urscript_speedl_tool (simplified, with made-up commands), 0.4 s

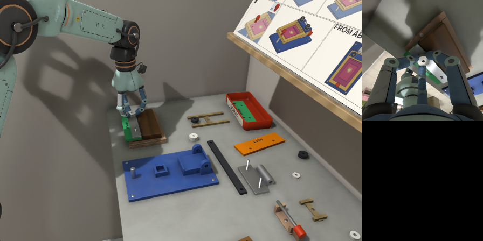R -161 475 809, 0 100 0, 58 0 -82, 19, tips 0 -17 146, 19 5 147, -14 7 145. Base. Camera 523, 0 53 85, 100 0 0

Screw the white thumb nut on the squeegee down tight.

speedl(in_tool([-0.001, 0.001, -0.001, -0.01, 0.01, 0.43]), a=5)
rq_move(249)
set_thumb([0.003, -0.002, 0.001])
set_index([-0.003, 0.004, -0.004])
set_middle([0.000, 0.000, 0.000])
set_base([0.000, 0.000, 0.000])
